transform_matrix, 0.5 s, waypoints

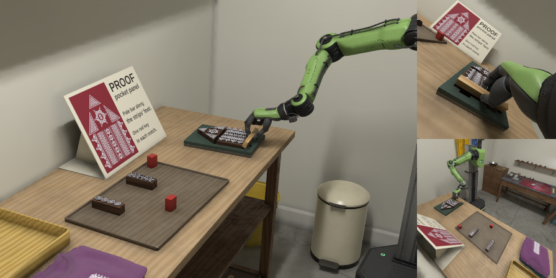R 313 -664 53, 10 -39 -92, 16 -90 40, 10, tips 15 34 124, 23 59 126, 6 59 125, -10 43 56. Base. Camera 2127 147 854, -81 -44 -39, -49 87 3
matrix: 0.982 0.165 0.097 0.313 0.190 -0.903 -0.386 -0.664 0.024 0.397 -0.917 0.053; gripper: 0.010; thumb: 0.015 0.034 0.124; index: 0.023 0.059 0.126; middle: 0.006 0.059 0.125; ring: -0.010 0.043 0.056
base: 0.000 0.000 0.000

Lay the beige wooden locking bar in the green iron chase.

matrix: 0.981 0.161 0.104 0.314 0.189 -0.902 -0.388 -0.675 0.031 0.401 -0.916 0.054; gripper: 0.000; thumb: 0.019 0.064 0.110; index: 0.020 0.043 0.119; middle: 0.005 0.044 0.117
base: 0.000 0.000 -0.001
